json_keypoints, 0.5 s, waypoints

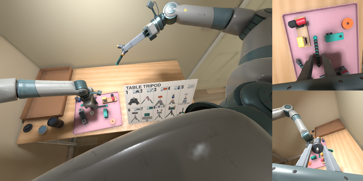R 575 -172 1222, 7 87 -49, 78 -35 -51, 40. L 507 130 850, 0 0 -100, -98 22 0, 30. Base. Camera 117 -27 1611, 44 -20 -87, -40 -92 0
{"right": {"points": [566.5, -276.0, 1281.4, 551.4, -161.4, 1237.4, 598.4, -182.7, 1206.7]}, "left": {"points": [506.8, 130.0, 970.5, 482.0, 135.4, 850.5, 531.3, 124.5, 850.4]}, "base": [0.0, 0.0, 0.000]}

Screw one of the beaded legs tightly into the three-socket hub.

{"right": {"points": [566.7, -276.8, 1281.7, 555.1, -163.8, 1235.5, 595.0, -181.8, 1209.5]}, "left": {"points": [507.4, 130.0, 965.8, 482.7, 136.0, 845.8, 531.7, 124.1, 845.7]}, "base": [0.2, 0.0, 0.000]}
